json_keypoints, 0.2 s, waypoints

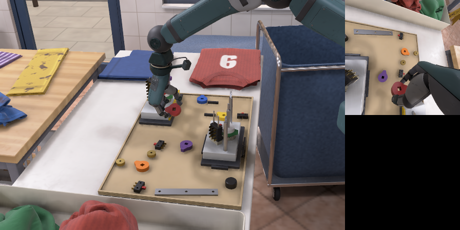R 414 -480 136, -57 -10 -82, 82 5 -57, 22, tips 15 21 124, 15 70 126, 6 45 63. Base. Camera 932 547 805, -38 -77 -52, -88 48 -5
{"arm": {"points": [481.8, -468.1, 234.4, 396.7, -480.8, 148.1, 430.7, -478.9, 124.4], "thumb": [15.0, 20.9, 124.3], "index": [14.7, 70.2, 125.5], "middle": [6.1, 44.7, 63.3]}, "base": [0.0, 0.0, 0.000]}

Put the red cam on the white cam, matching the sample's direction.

{"arm": {"points": [457.7, -429.4, 247.0, 379.3, -462.5, 161.3, 395.9, -449.9, 145.3], "thumb": [15.2, 31.3, 122.5], "index": [16.1, 58.6, 122.7], "middle": [6.1, 44.6, 63.8]}, "base": [0.1, 0.0, 0.000]}
